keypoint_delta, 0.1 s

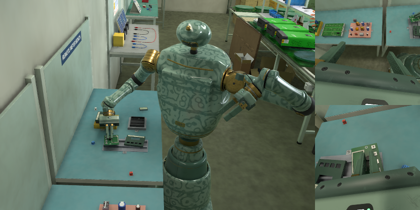R -221 966 1413, 12 57 -81, -99 0 -15, 10. L 289 574 1025, -72 67 -16, 6 30 95, 110. Base. Camera 1774, 2 47 88, 100 -5 0

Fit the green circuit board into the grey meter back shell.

R494493507515501506525501502 L500500500 B500500500
